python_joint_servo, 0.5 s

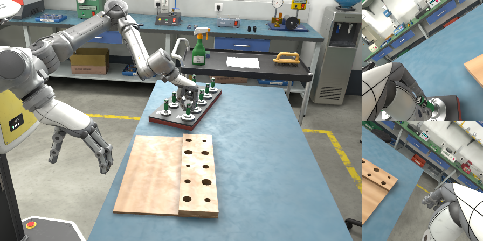R joints 51 94 -16 115 -91 87 -142, 494 -355 262, 0 0 -100, 100 0 0, 104, tips 9 -10 133, 25 112 135, 7 113 135, -11 113 131. L joints 102 80 -117 123 48 -55 98, 650 346 81, 5 1 -100, -96 -28 -5, 4, tips 16 -35 134, 17 -63 135, 7 -49 67, -11 -47 60. Torso joints 591. Base. Camera 795 -954 694, -12 88 -46, 99 15 3
right.servo_j([0.888, 1.633, -0.272, 2.006, -1.589, 1.515, -2.470])
right.gripper.move(0.104)
right.move_thumb(0.009, -0.010, 0.133)
right.move_index(0.025, 0.112, 0.135)
right.move_middle(0.007, 0.113, 0.135)
right.move_ring(-0.011, 0.113, 0.131)
left.servo_j([1.776, 1.403, -2.039, 2.139, 0.836, -0.957, 1.718])
left.gripper.move(0.004)
left.move_thumb(0.016, -0.035, 0.134)
left.move_index(0.017, -0.063, 0.135)
left.move_middle(0.007, -0.049, 0.067)
left.move_ring(-0.011, -0.047, 0.060)
torso.move(0.591)
base.move(0.000, 0.000, 0.000)

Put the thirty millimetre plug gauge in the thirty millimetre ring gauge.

right.servo_j([0.889, 1.635, -0.271, 2.006, -1.588, 1.515, -2.471])
left.servo_j([1.780, 1.400, -2.039, 2.138, 0.849, -0.964, 1.710])
left.gripper.move(0.006)
left.move_thumb(0.016, -0.034, 0.134)
left.move_index(0.017, -0.065, 0.135)
left.move_middle(0.007, -0.048, 0.068)
